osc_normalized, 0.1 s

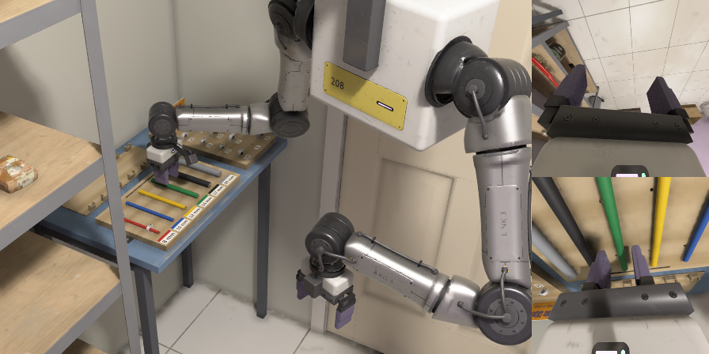R 196 -555 861, 0 -1 -100, 94 34 0, 34. L 275 110 932, 0 0 -100, 0 100 0, 94. Base. Camera 1010 741 1903, -55 -61 -57, -75 66 2

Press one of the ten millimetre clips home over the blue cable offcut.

[-0.137, -0.037, 0.000, 0.000, 0.000, 0.000, 0.27, 0.000, 0.000, 0.000, 0.000, 0.000, 0.000, -1.00, 0.000, 0.000, 0.000]
